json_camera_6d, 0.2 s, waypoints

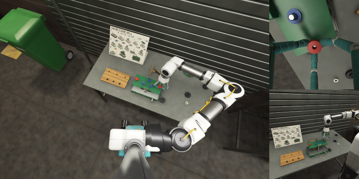R 223 -26 1050, 0 37 93, 96 -27 10, 25, tips 0 -18 199, 17 10 199, -16 10 199. Base. Camera 1150, 0 -36 -93
{"arm": {"position": [0.223, -0.026, 1.050], "rotation": [-0.287, -0.890, 0.355, 0.958, -0.268, 0.103], "gripper": 0.025, "thumb": [0.000, -0.018, 0.199], "index": [0.017, 0.010, 0.199], "middle": [-0.016, 0.010, 0.199]}, "base": [0.000, 0.000, 0.000]}

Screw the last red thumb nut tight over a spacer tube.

{"arm": {"position": [0.223, -0.024, 1.056], "rotation": [-0.287, -0.890, 0.354, 0.958, -0.268, 0.102], "gripper": 0.011, "thumb": [0.000, -0.004, 0.195], "index": [-0.005, -0.002, 0.190], "middle": [0.006, -0.002, 0.191]}, "base": [0.000, 0.000, 0.000]}
